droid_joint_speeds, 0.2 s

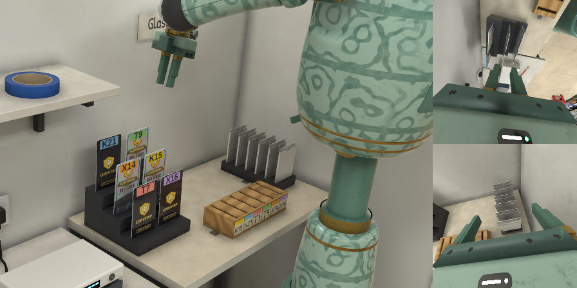R joints -23 -4 20 100 56 -34 136, 356 -323 262, 84 4 -54, 5 -100 0, 110. L joints 65 18 -78 71 100 -122 5, 494 153 407, -2 25 -97, -100 -3 1, 24. Torso joints 682. Base. Camera -607 1243 875, 59 -71 -38, -74 -67 10

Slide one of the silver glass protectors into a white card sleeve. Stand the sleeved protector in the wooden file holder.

[-0.01, 0.01, 0.01, 0.00, 0.02, 0.00, -0.01, 0.00, 0.02, -0.01, -0.03, -0.02, 0.01, 0.02, -0.01, 0.78, -0.092, 0.000, 0.000, 0.00]
